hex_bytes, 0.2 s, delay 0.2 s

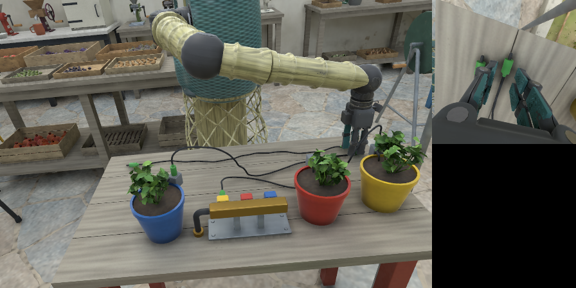R 413 551 822, 1 100 -1, 5 -1 -100, 34. Camera 588, -4 52 85, 100 8 0

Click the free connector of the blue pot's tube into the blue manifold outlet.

7F97FD80C800800800B34
